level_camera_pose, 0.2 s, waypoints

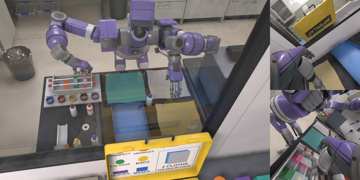R -263 1055 1005, 1 100 0, 99 -1 14, 20, tips 17 23 106, 17 71 107, 7 43 74, -10 40 66. L 222 907 794, 0 100 0, -16 0 99, 96, tips 15 12 123, 21 -106 124, 4 -106 125, -13 -107 122. Base. Camera 1169, 4 76 64, 100 -5 0
R434764501501600500599499514020t500500500i500500500m500500500r500500500 L555727448500600500484500599096t500500500i500500500m500500500r500500500 B500500500

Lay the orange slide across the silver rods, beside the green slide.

R433761495502600500600498504020
